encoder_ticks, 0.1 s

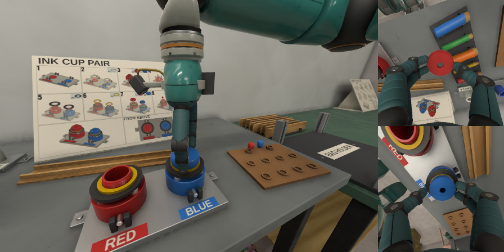R joints 85 53 -65 120 -93 94 -68, 381 -111 86, 1 -2 -100, 89 -46 1, 54, tips 0 -36 145, 12 36 146, -12 35 146. L joints 85 78 -66 122 -84 88 135, 396 242 121, 0 1 -100, 32 95 0, 45, tips 0 31 145, 12 -31 146, -12 -31 146. Torso joints 468. Base. Head -23 20. Camera 193 -37 208, 86 -37 -34, -40 -92 0
3013,2648,1313,3412,988,3120,1271,54,0,-36,145,12,36,146,-12,35,146,3020,2931,1299,3431,1093,3049,3583,45,0,31,145,12,-31,146,-12,-31,146,468,0,0,2048,1782,2276

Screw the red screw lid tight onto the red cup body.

3016,2648,1308,3408,989,3117,933,54,0,-36,146,12,35,146,-12,35,147,3020,2932,1299,3430,1093,3049,3582,30,0,-1,134,12,-4,137,-12,-3,137,468,0,0,2048,1783,2276
